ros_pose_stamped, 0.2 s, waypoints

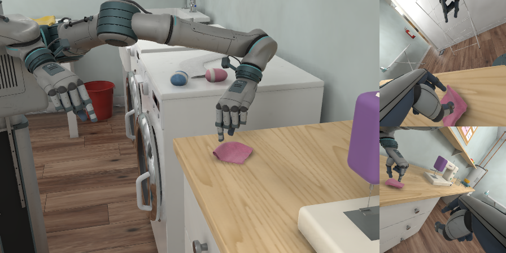R 392 129 932, 18 21 -96, 96 16 21, 0, tips 21 44 122, 21 90 123, 6 29 81, -8 26 73, -17 29 64. L 511 450 857, 2 -1 -100, -37 93 -2, 8, tips 21 -28 123, 21 -73 124, 5 -28 81, -8 -26 73, -17 -29 64. Camera 1257 -141 1269, -78 50 -38, 54 84 -1
right_pose: {position: {x: 0.3918, y: 0.1290, z: 0.9320}, orientation: {x: 0.632, y: 0.762, z: 0.137, w: 0.002}}
right_gripper: {position: 0.0003}
right_thumb: {thumb_x: 0.0209, thumb_y: 0.0441, thumb_z: 0.1215}
right_index: {index_x: 0.0206, index_y: 0.0902, index_z: 0.1226}
right_middle: {middle_x: 0.0057, middle_y: 0.0286, middle_z: 0.0811}
right_ring: {ring_x: -0.0085, ring_y: 0.0258, ring_z: 0.0728}
right_little: {little_x: -0.0173, little_y: 0.0291, little_z: 0.0642}
left_pose: {position: {x: 0.5114, y: 0.4495, z: 0.8565}, orientation: {x: -0.187, y: 0.982, z: -0.008, w: 0.009}}
left_gripper: {position: 0.0077}
left_thumb: {thumb_x: 0.0211, thumb_y: -0.0280, thumb_z: 0.1227}
left_index: {index_x: 0.0209, index_y: -0.0731, index_z: 0.1235}
left_middle: {middle_x: 0.0052, middle_y: -0.0284, middle_z: 0.0814}
left_ring: {ring_x: -0.0085, ring_y: -0.0260, ring_z: 0.0727}
left_little: {little_x: -0.0172, little_y: -0.0289, little_z: 0.0639}

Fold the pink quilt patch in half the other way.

right_pose: {position: {x: 0.3917, y: 0.1300, z: 0.9318}, orientation: {x: 0.632, y: 0.763, z: 0.136, w: 0.002}}
right_gripper: {position: 0.0000}
right_thumb: {thumb_x: 0.0212, thumb_y: 0.0442, thumb_z: 0.1214}
right_index: {index_x: 0.0205, index_y: 0.0903, index_z: 0.1226}
right_middle: {middle_x: 0.0052, middle_y: 0.0284, middle_z: 0.0814}
right_ring: {ring_x: -0.0087, ring_y: 0.0257, ring_z: 0.0725}
right_little: {little_x: -0.0168, little_y: 0.0295, little_z: 0.0646}
left_pose: {position: {x: 0.5134, y: 0.4423, z: 0.8385}, orientation: {x: -0.182, y: 0.983, z: 0.014, w: 0.003}}
left_gripper: {position: 0.0081}
left_thumb: {thumb_x: 0.0210, thumb_y: -0.0279, thumb_z: 0.1227}
left_index: {index_x: 0.0209, index_y: -0.0730, index_z: 0.1235}
left_middle: {middle_x: 0.0053, middle_y: -0.0283, middle_z: 0.0814}
left_ring: {ring_x: -0.0086, ring_y: -0.0260, ring_z: 0.0723}
left_little: {little_x: -0.0168, little_y: -0.0290, little_z: 0.0647}
